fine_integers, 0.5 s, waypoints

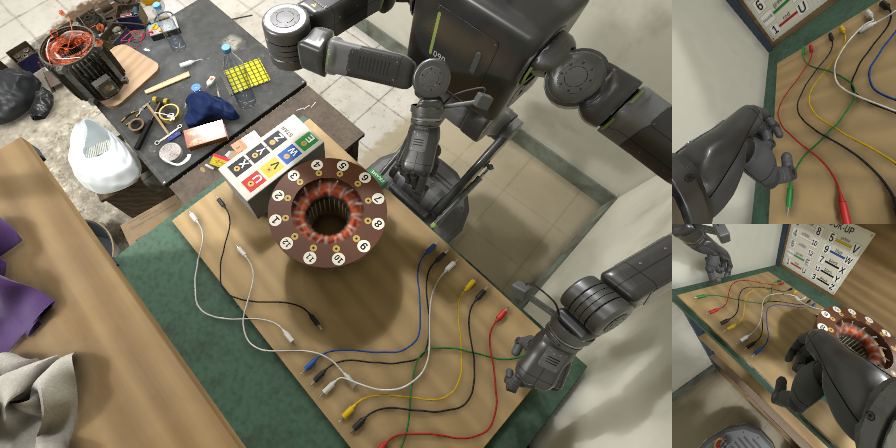R 302 151 153, -11 32 -94, 94 34 0, 14, tips 17 26 107, 17 68 108, 6 44 74, -10 40 66, -22 39 60. L 445 524 80, 0 0 -100, -93 -36 0, 14, tips 17 -26 106, 17 -68 108, 6 -43 74, -10 -40 66, -22 -39 60. Base. Camera 688 290 832, -23 -29 -93, -74 67 -2
30234,15097,15295,-16363,-23255,-2904,1433,1684,2638,10678,1731,6761,10763,606,4379,7427,-1001,4001,6616,-2164,3876,5985,44527,52415,7985,-25889,17754,6,1407,1718,-2646,10647,1719,-6759,10751,630,-4348,7388,-976,-4017,6587,-2160,-3935,5960,0,0,0

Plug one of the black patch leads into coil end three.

30245,15107,15299,-16362,-23253,-2905,1424,1688,2629,10679,1728,6765,10756,603,4386,7436,-1007,4000,6625,-2143,3883,5980,46784,50579,8013,-19739,24452,-51,1439,1701,-2665,10635,1724,-6710,10729,629,-4350,7401,-978,-4017,6595,-2141,-3937,5970,-6,0,-2
